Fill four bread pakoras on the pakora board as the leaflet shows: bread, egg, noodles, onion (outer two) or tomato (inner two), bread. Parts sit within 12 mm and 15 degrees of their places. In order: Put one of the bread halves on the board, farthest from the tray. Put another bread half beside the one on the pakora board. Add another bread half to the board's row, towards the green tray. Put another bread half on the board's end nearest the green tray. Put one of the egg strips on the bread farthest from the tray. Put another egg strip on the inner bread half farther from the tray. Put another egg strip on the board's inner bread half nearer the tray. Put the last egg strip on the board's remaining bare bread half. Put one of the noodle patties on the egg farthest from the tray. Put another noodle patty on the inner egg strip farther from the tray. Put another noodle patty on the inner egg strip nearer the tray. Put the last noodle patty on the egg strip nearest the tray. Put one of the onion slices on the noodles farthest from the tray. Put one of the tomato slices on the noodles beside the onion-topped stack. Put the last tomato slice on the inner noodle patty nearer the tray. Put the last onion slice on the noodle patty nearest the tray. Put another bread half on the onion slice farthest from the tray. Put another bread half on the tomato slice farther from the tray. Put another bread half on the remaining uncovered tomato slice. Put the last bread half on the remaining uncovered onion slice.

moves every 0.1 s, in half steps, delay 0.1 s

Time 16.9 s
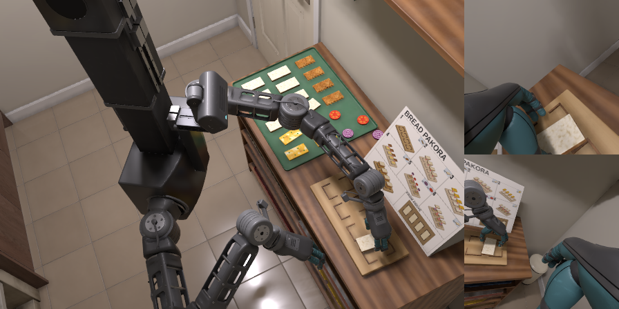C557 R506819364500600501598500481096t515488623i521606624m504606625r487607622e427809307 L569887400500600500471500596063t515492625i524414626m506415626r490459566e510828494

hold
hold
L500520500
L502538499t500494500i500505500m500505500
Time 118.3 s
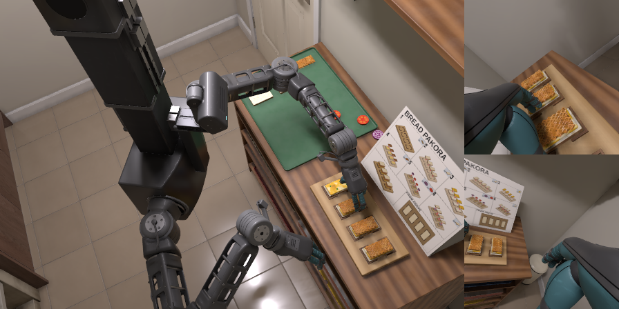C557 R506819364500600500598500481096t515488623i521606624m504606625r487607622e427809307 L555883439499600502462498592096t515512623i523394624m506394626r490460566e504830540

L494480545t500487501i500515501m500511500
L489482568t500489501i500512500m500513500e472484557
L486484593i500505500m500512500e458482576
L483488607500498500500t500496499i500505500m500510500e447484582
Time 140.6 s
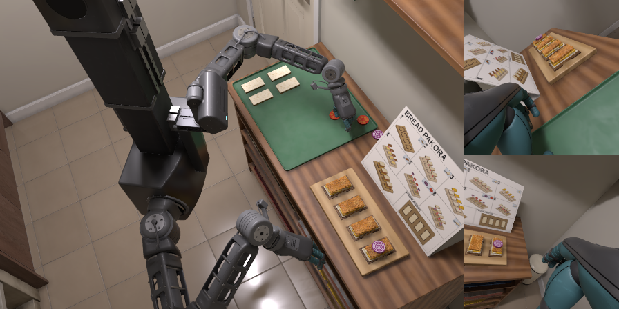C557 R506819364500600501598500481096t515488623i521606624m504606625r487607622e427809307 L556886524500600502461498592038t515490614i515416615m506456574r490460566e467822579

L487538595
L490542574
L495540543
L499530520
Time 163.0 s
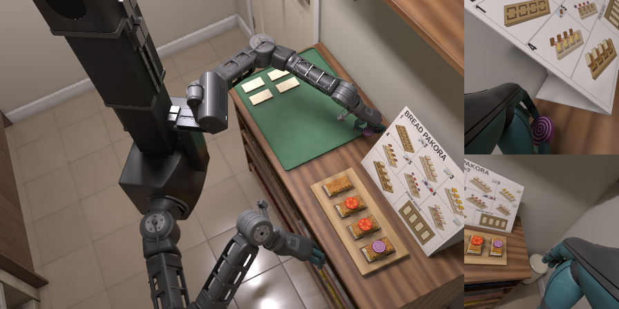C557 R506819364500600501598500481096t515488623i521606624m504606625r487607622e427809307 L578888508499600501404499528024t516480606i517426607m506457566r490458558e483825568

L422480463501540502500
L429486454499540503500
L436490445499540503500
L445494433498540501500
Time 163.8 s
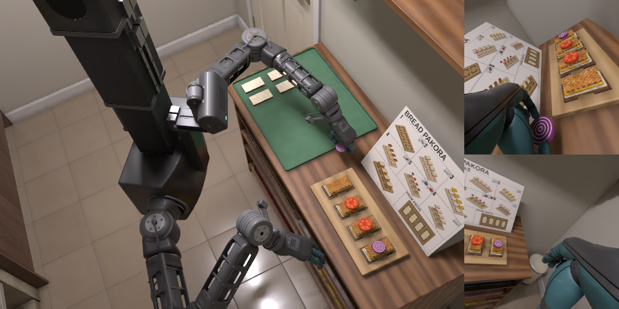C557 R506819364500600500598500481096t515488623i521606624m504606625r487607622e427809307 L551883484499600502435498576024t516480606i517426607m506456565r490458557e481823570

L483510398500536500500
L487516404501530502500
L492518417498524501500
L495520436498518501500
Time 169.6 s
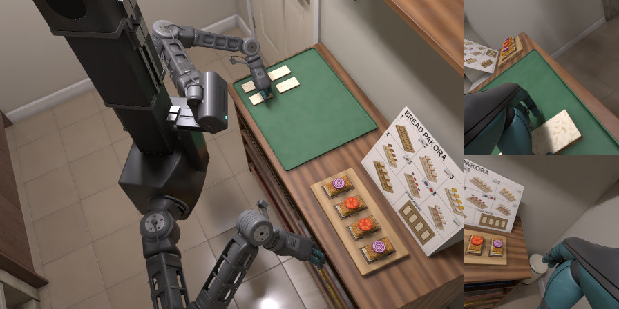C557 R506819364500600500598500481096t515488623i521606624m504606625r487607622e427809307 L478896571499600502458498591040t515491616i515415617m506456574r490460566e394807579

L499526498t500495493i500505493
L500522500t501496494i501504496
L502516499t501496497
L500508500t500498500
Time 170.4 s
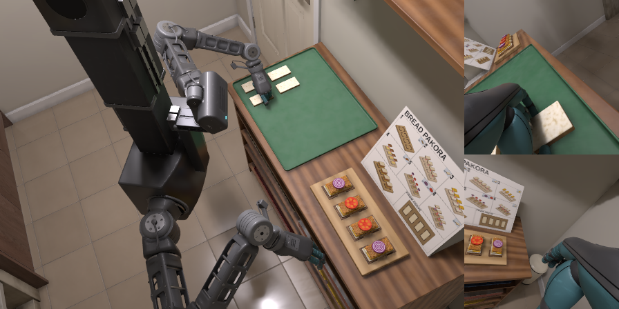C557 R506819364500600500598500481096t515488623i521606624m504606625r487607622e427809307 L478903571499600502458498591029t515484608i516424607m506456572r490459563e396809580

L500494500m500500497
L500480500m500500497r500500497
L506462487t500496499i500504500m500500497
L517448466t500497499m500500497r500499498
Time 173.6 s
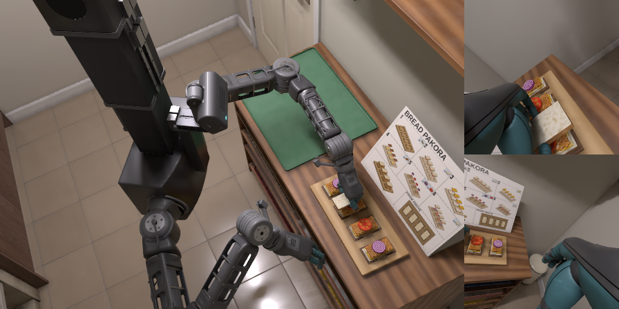C557 R506819364500600500598500481096t515488623i521606624m504606625r487607622e427809307 L554881428498600502460497592027t516482606i516424608m506456572r490459564e508829528

L557508395i500502499r500500499e520504377
L556510398e510502374
L554512405m500500499e498500377
L548514418t499499500
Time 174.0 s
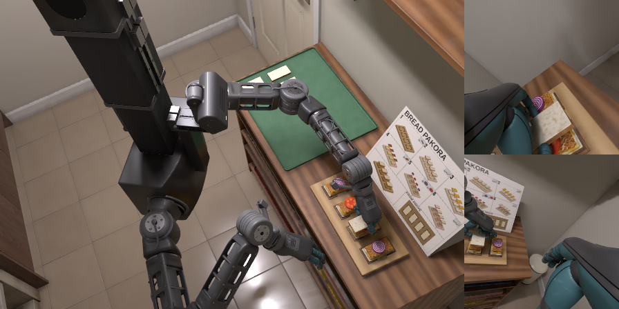C557 R506819364500600500598500481096t515488623i521606624m504606625r487607622e427809307 L564883409498600502460497592027t516483606i516424607m506456572r490459563e511829508

L539516434
L530522450t500499500m500500499r500500499
L520524467
L511522485
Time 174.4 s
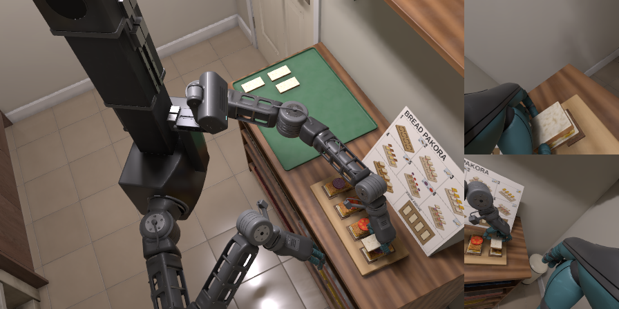C557 R506819364500600500598500481096t515488623i521606624m504606625r487607622e427809307 L572886395498600502460497592027t516482607i516424607m506456571r490459563e508829485

L506516498m500500501
L503508501499500498500i500501500r500500501
hold
Lt500501500m500500501r500500502
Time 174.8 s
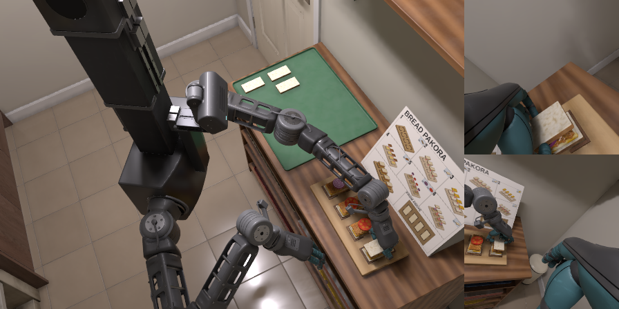C557 R506819364500600500598500481096t515488623i521606624m504606625r487607622e427809307 L573889393499600502460498592027t516482607i516424607m506456571r490459563e506831481

hold
Lt499500500i500501500
Lt500499500r500500499
Lt500500499i500499500m500500499
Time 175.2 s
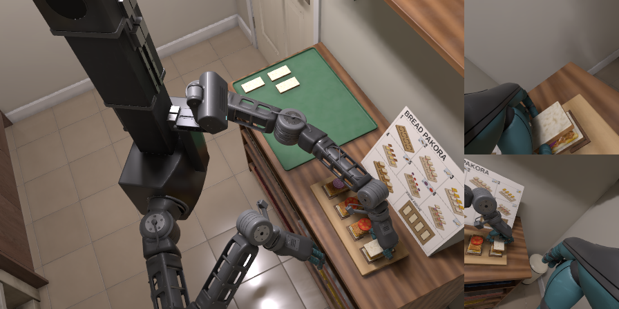C557 R506819364500600501598500481096t515488623i521606624m504606625r487607622e427809307 L573889393499600502460498592028t516483607i516424608m506456572r490459564e506831481

L500498500t500503501i499497502
Lt499505505i499495505
Lt498507508i499492509m500500501r500500501
Lt499504506i500495506m500500502r500500502
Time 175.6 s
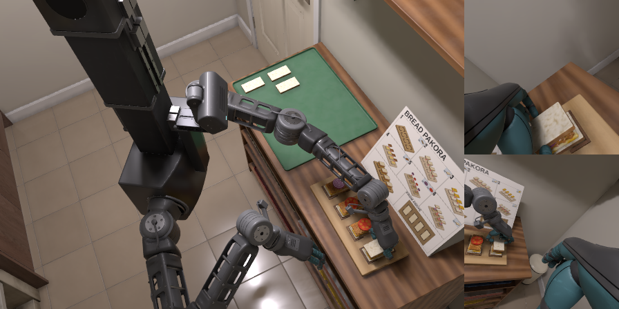C557 R506819364500600500598500481096t515488623i521606624m504606625r487607622e427809307 L573889393499600502460498592032t516486609i515420610m506456571r490460563e506831481

Lm500500503
Lt500501501r500500502
L500496500t500501501
L500492500
L500480500
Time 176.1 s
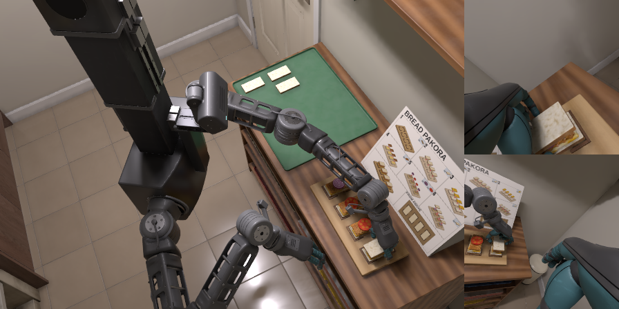C557 R506819364500600500598500481096t515488623i521606624m504606625r487607622e427809307 L573889393499600502460498592040t515491615i515415616m506457574r490460566e507830481

L498470505
L492460524
L484458549t500500501i500500501
L475466580e523488617
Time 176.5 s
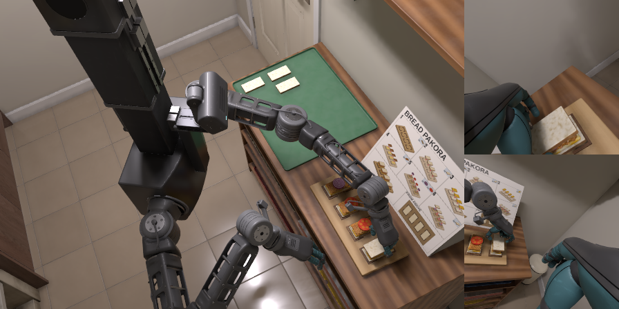C557 R506819364500600500598500481096t515488623i521606624m504606625r487607622e427809307 L572882396499600502460498592040t515491615i515415616m506456574r490460566e509828490

L465478601e515492636
L461488611e502498640
L459492612e492498631
L461494611
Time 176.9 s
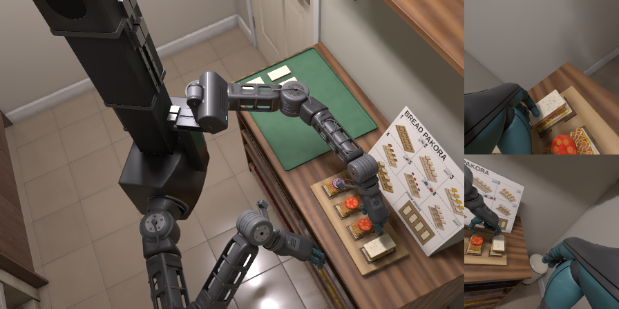C557 R506819364500600501598500481096t515488623i521606624m504606625r487607622e427809307 L567878413500600502460498592040t515491616i515415617m506456574r490460566e511827511

L461496613501500502500
L461498613
L461498611
L463498610
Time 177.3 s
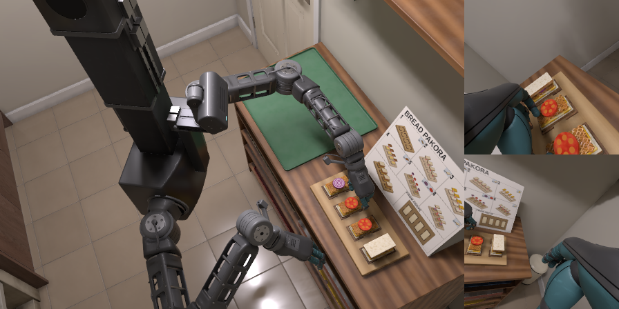C557 R506819364500600501598500481096t515488623i521606624m504606625r487607622e427810307 L558876438500600502460498591040t515491616i515415617m506456574r490460566e504827541

L463500612e445488598
L461502613
L461500611
L461502611501498502500
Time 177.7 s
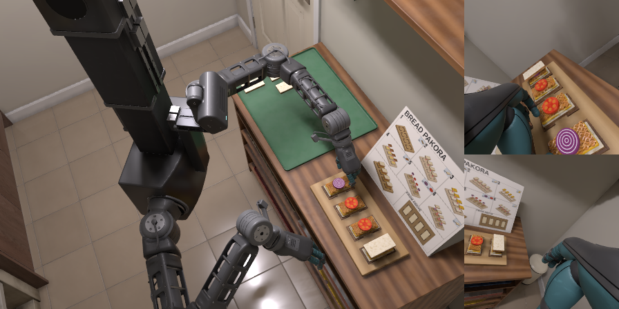C557 R506819364500600501598500481096t515488623i521606624m504606625r487607622e427809307 L551876458500600502460498591040t515491616i515415617m506456574r490460566e495825556

L463502610
L463502610
L463504610
L463504610
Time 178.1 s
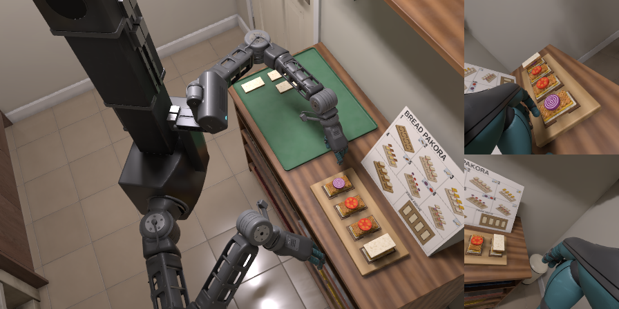C557 R506819364500600501598500481096t515488623i521606624m504606625r487607622e427809307 L543876481500600502459498591040t515491616i515415617m506456574r490460566e479823572

L463504610
L463506610
L463506610
L463506610
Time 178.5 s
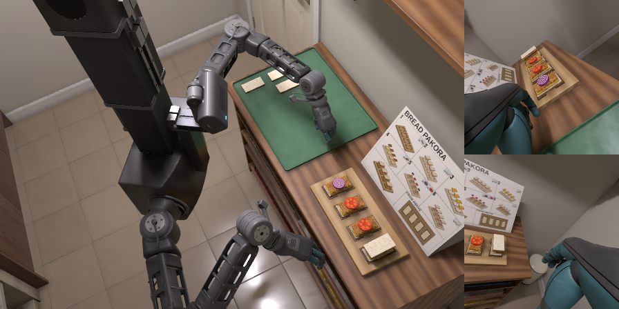C557 R506819364500600501598500481096t515488623i521606624m504606625r487607622e427809307 L534877506500600502459498591040t515491616i515415617m506456574r490460566e456816585

L463508610
L463510610e418474516
L463510610e421480511
L463510610500498500500e431486505
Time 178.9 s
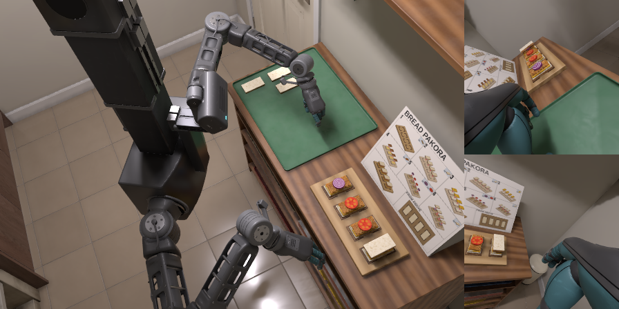C557 R506819364500600501598500481096t515488623i521606624m504606625r487607622e427809307 L528879526500600502459498591040t515491616i515415617m506456574r490460566e443811587

L463514610
L463516610
L464518610
L464518610
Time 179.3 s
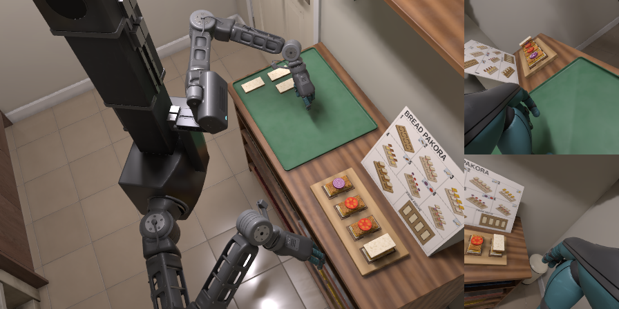C557 R506819364500600501598500481096t515488623i521606624m504606625r487607622e427809307 L520881548500600501458499591040t515491616i515415617m506456574r490460566e429807588

L464522610
L464526608
L463532601
L470540586
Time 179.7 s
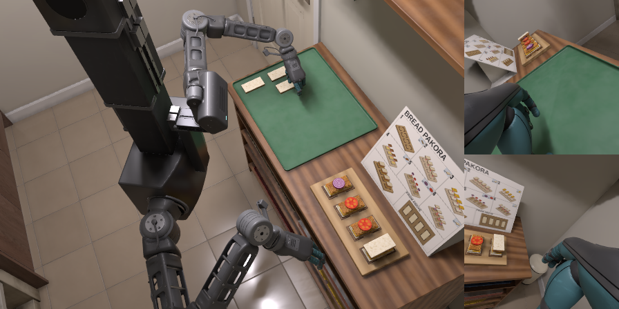C557 R506819364500600501598500481096t515488623i521606624m504606625r487607622e427809307 L511886573500600501458499591040t515491616i515415617m506456574r490460566e422807588

L478544566
L487540539
L496530517
L499516503
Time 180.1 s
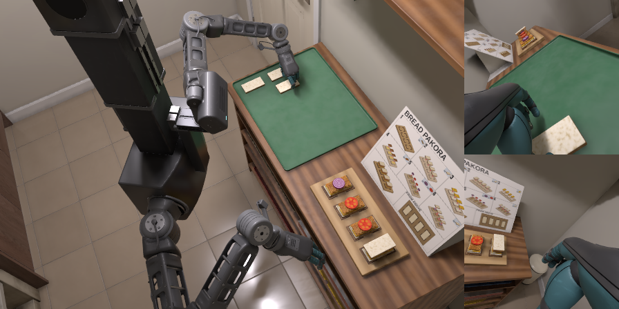C557 R506819364500600501598500481096t515488623i521606624m504606625r487607622e427809307 L507893584500600501458499591040t515491616i515415617m506456574r490460566e423808588

L500506500
hold
hold
hold
L502514499
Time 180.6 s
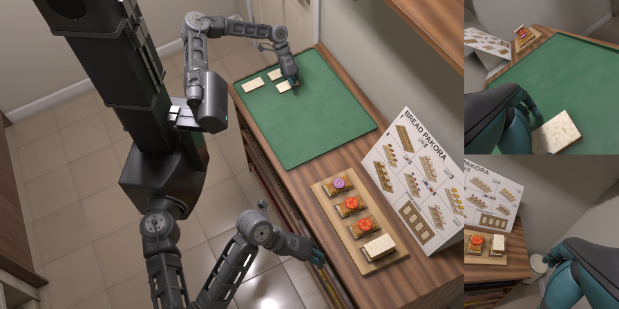C557 R506819364500600500598500481096t515488623i521606624m504606625r487607622e427809307 L507895585499600502458498591040t515491616i515415617m506456574r490460566e423808588

L502526499500498500500t500497496i500505492
L502530499t501495492
L499526498i501504493
L499522498t501496494i501504497
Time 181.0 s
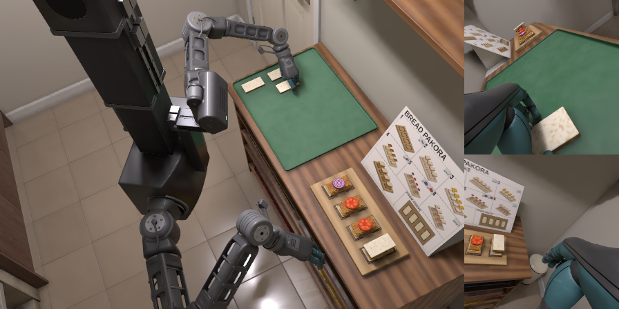C557 R506819364500600500598500481096t515488623i521606624m504606625r487607622e427809307 L507900585499600502457498590033t515487611i515420610m506456574r490460566e425809588

L500518500t501496497
Lt500498501i500502499
Lt499497501i500504498m500500497r500500497
Li500504499
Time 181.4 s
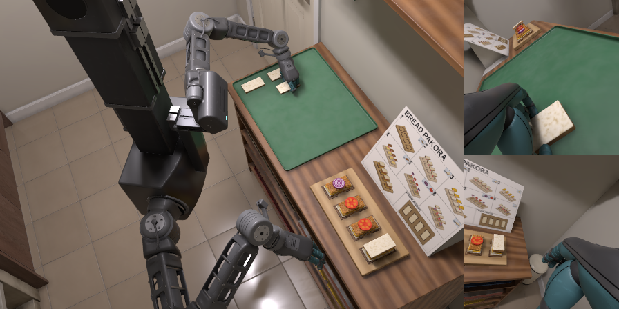C557 R506819364500600500598500481096t515488623i521606624m504606625r487607622e427809307 L507903585500600502457498590030t516484608i516423608m506456574r490460566e426810588

Lt500496499m500500497r500500497
Lm500500497r500500497
L500494500m500500497
L500480500i500503500m500500497r500500497
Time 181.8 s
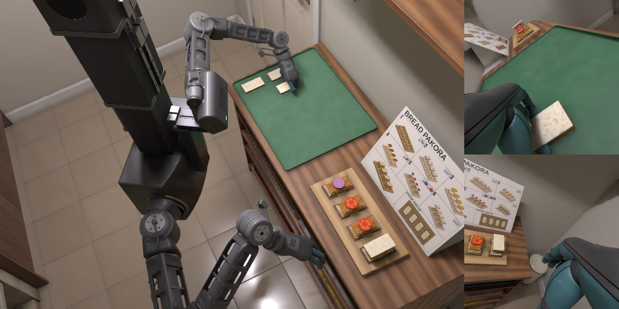C557 R506819364500600500598500481096t515488623i521606624m504606625r487607622e427809307 L507903585499600502457498590028t516483608i516424607m506456570r490459562e426810588

L502464489
L510448470t501496498i501505499m500500497r500499498
L519444442t501497498i501504499m500499498
L528450417t500498499i500503500m500499500r500499500
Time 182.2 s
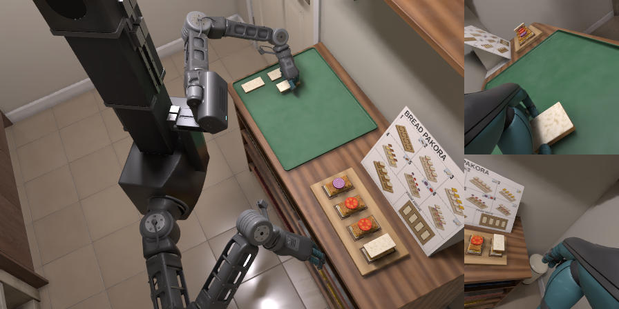C557 R506819364500600501598500481096t515488623i521606624m504606625r487607622e427809307 L509895581500600502457498590026t516482607i516425607m506456566r490459559e423807588

L533460400m500500502r500500501
L536468392500502500500i500501500m500501503r500500502
L536474392t500500499m500501503r500501503
L536478392m500500503r500501503e533512503
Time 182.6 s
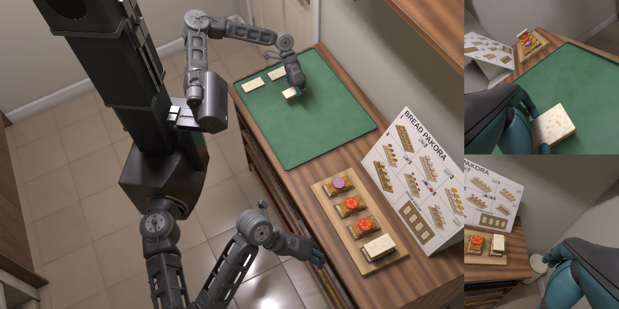C557 R506819364500600500598500481096t515488623i521606624m504606625r487607622e427809307 L514888564499600502458498591026t516482607i516425608m506456568r490459560e425806588

L536482390498500501500
L537484390m500500502r500500502
L538486392m500500502
L538488392500502500500
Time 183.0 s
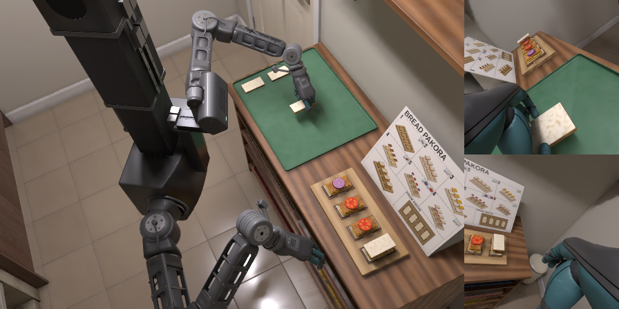C557 R506819364500600500598500481096t515488623i521606624m504606625r487607622e427810307 L522884541499600502458498591026t516482606i516425608m506456571r490460563e434809588

L536490390i500501500r500500501
L536490390m500500501
L536492390
L537492390
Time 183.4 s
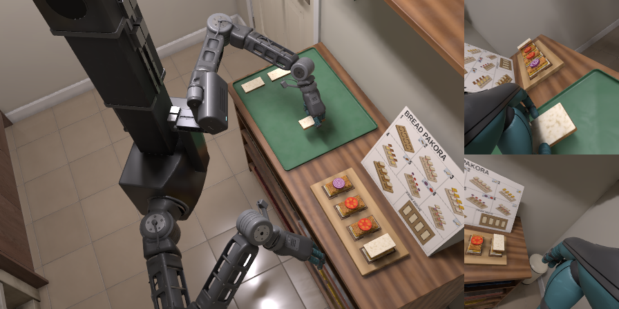C557 R506819364500600500598500481096t515488623i521606624m504606625r487607622e427810307 L529882519498600502459497591026t516482606i516425608m506456573r490459564e448814587

L537494390e589528469
L537494390499502498500e588522462
L536496390
L536498390
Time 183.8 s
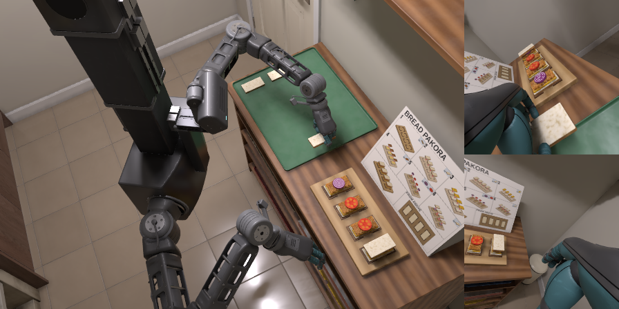C557 R506819364500600500598500481096t515488623i521606624m504606625r487607622e427809307 L538881494499600502460497591026t516482606i516425608m506456573r490459565e471821578

L536498390
L537498390
L537500390
L537502390e574512423
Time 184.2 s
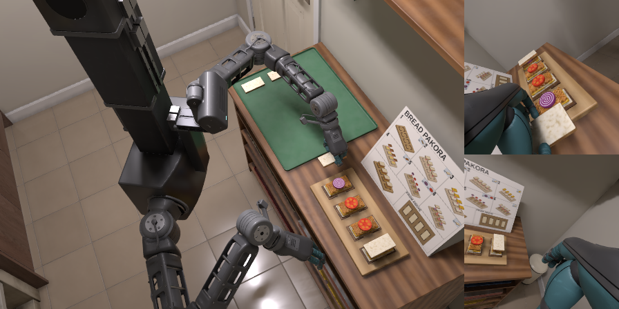C557 R506819364500600500598500481096t515488623i521606624m504606625r487607622e427809307 L545880474499600502460497591026t516482606i516425608m506456573r490459565e484825568

L537502390
L538502392499502498500
L536504390
L536506390
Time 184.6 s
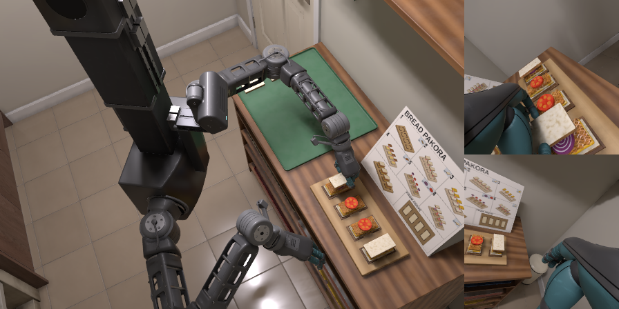C557 R506819364500600500598500481096t515488623i521606624m504606625r487607622e427809307 L552881452499600502460497592026t516482606i516425608m506456573r490459565e498827551

L536508392e545506398
L536510397e537502399
L533514406
L528516417
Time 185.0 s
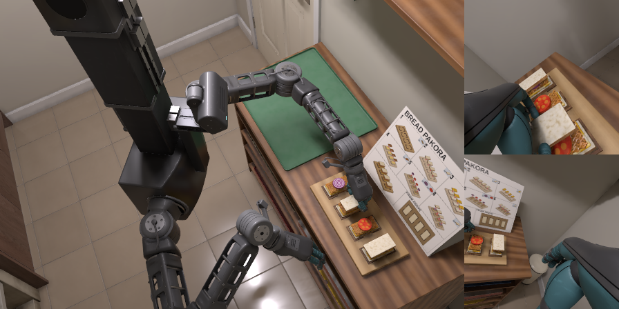C557 R506819364500600500598500481096t515488623i521606624m504606625r487607622e427809307 L560883430499600502461498592026t516482606i516425608m506456573r490459565e508829530

L522518434
L517520449
L511522468
L505520485
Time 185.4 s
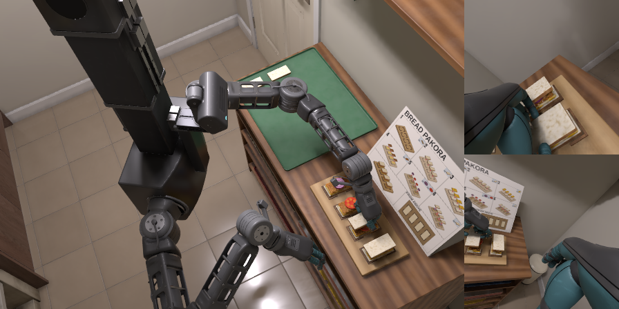C557 R506819364500600500598500481096t515488623i521606624m504606625r487607622e427809307 L565887415499600502461498592026t516482606i516425608m506456573r490459565e510832512

L502514499500500500500
L501508502
hold
hold
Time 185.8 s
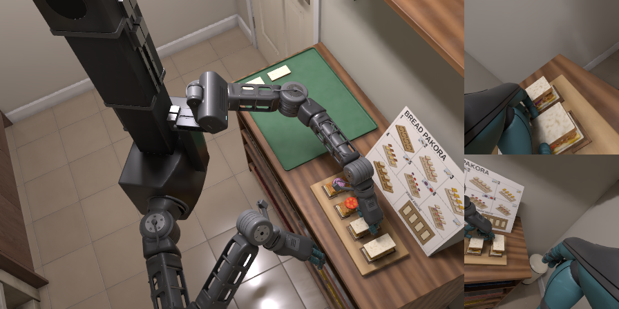C557 R506819364500600500598500481096t515488623i521606624m504606625r487607622e427809307 L565889414499600502461498592027t516482606i516424608m506456573r490459565e510832511

hold
hold
hold
hold
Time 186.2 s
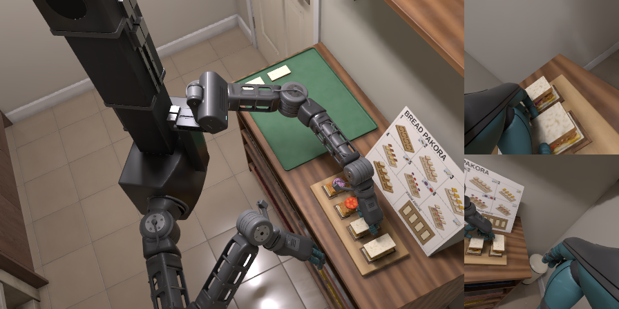C557 R506819364500600500598500481096t515488623i521606624m504606625r487607622e427809307 L565889413499600502461498592027t516482606i516424608m506456573r490459565e510832511

hold
hold
L499500503i500501500
L498498501i500501500
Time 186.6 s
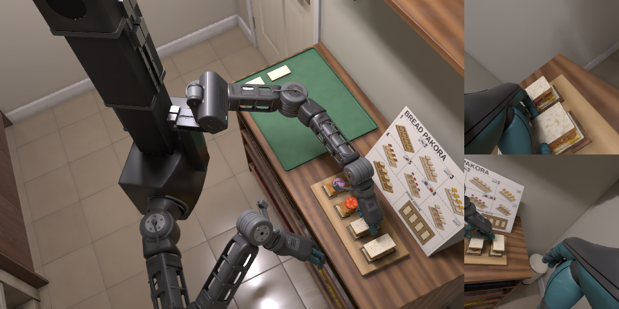C557 R506819364500600500598500481096t515488623i521606624m504606625r487607622e427809307 L565889413499600502461498592027t516482606i516424608m506456573r490459565e510832511

L498494501t500502501i500498500
L500490500t499504503i499495502
L500482500t499508509i499492508
L500472500m500500501r500500501
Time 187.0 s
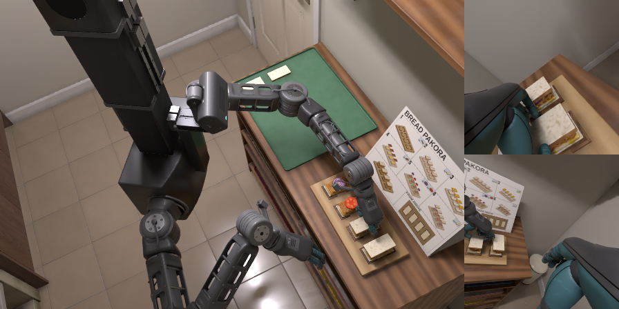C557 R506819364500600500598500481096t515488623i521606624m504606625r487607622e427809307 L565887414499600502461498592031t515485608i516420610m506456573r490459565e510832512

L498460505i500497505
L496454512e504474518
L493462522
L491476527
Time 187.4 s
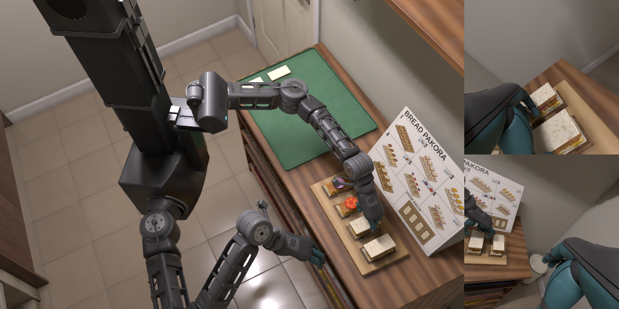C557 R506819364500600500598500481096t515488623i521606624m504606625r487607622e427809307 L565881415499600502461498592039t515490615i515416616m506456574r490459565e511829514

L493490520
hold
hold
hold
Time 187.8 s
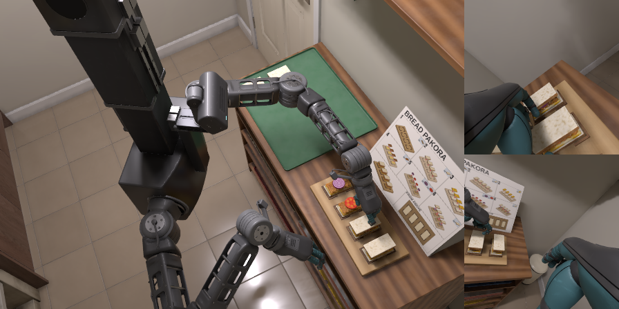C557 R506819364500600501598500481096t515488623i521606624m504606625r487607622e427810307 L563877418499600502461498592039t515490615i515416617m506456574r490459565e511827518

hold
Lt500501501i500499501m500500501
Lt501505504i501494505m499499512
Lt501512508i504486508m499491532
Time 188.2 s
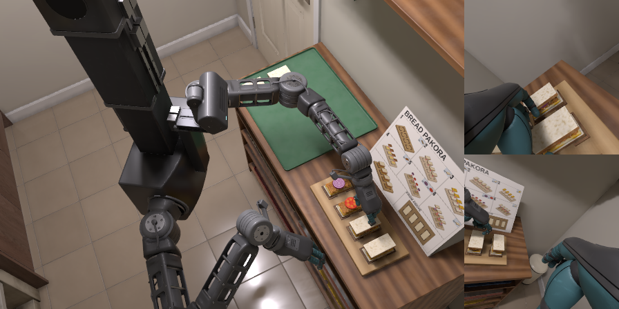C557 R506819364500600500598500481096t515488623i521606624m504606625r487607622e427810307 L563877418499600502461498592042t515492617i515413619m506457577r490459565e511827518

Lt496517507i505482506m499462546
Lt499515503i506487502m501441536
Lt502508500i503497500m501449516
Lt502504499i503499500m501473502
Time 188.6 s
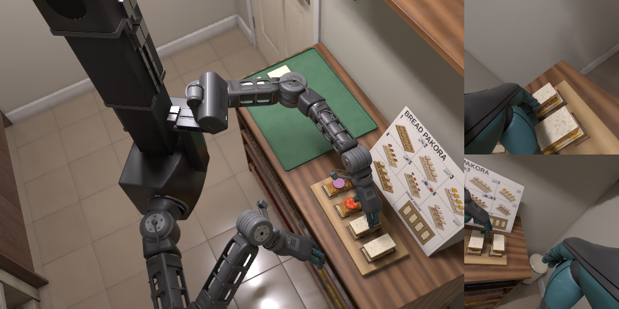C557 R506819364500600500598500481096t515488623i521606624m504606625r487607622e427810307 L563877418499600502461498592092t514510624i521395624m506410626r490459565e511827518

Lm500491500
Lm500497500
Li501500500
L498496505t499483501i500512501m500512500
L495490515i500512501
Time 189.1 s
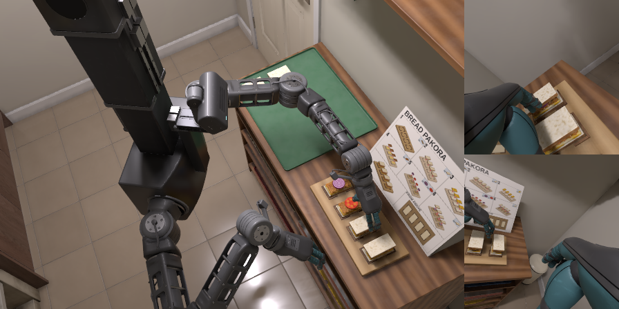C557 R506819364500600500598500481096t515488623i521606624m504606625r487607622e427810307 L563877418499600502461498592096t515511623i524395624m506394625r490459565e511827518

L489484534t500486501i500512500m500512500
L479482557t500494500i500511500m500512500
L471484582t500495500i500501500m500501500
L465486599t500490500i500502500m500502500r500500499e468492602
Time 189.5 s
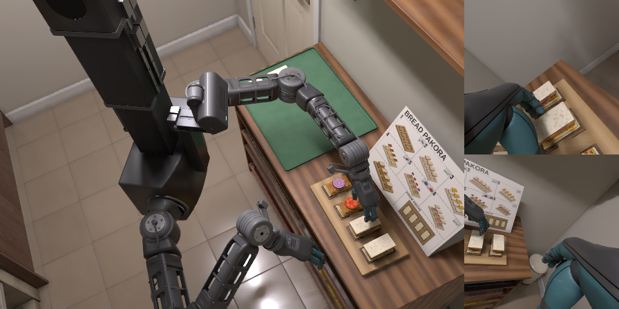C557 R506819364500600501598500481096t515488623i521606624m504606625r487607622e427810307 L560874427499600502460498592067t515494624i523412626m506411626r490459565e508826530

L462490608t500499500m500501500r500500501e460488605
L461492613t500497500i500504500m500505499r500501500
L461494611t500502500i500504500m500504500r500500501
L461494611t500498500i500501500m500501500
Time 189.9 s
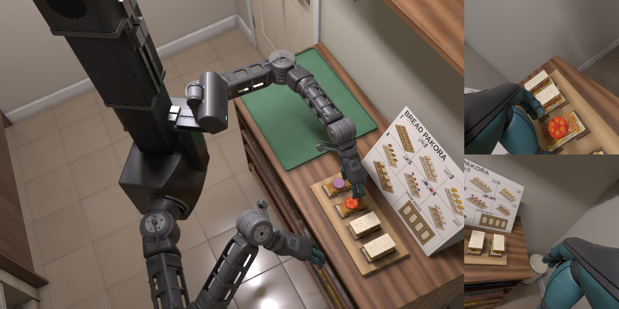C557 R506819364500600501598500481096t515488623i521606624m504606625r487607622e427810307 L553872449500600502460498592060t515489624i523413625m506413625r490460566e499824551

L461496611t500494500i500503500m500502500r500500499
L461498613500498500500t500501500i500501500r500501500
L461500611r500500501
L461500611r500500501
